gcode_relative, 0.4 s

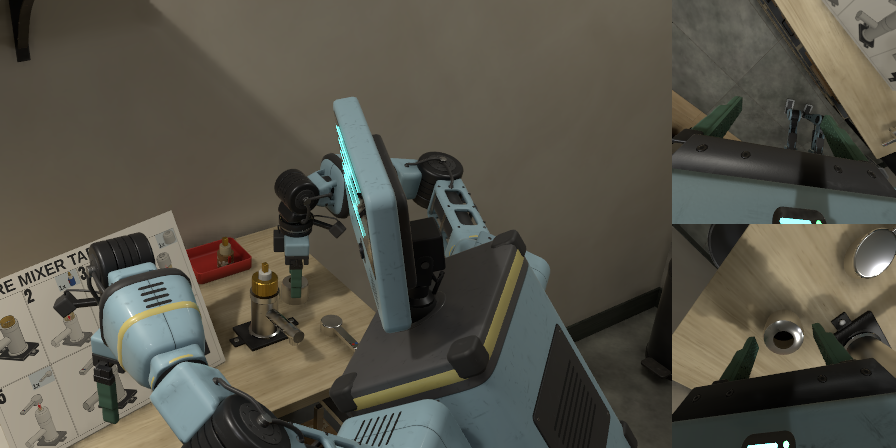R 480 -335 44, 0 0 -100, -40 91 0, 76. L 484 286 258, 0 0 -100, 0 -100 0, 110. Base. Camera -88 1168 1157, 26 -81 -52, -94 -33 4

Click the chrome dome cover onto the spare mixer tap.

T1 G91 G1 X-0.9 Y-0.2 Z-24.7 A0.0 B0.0 C0.0 S36.2
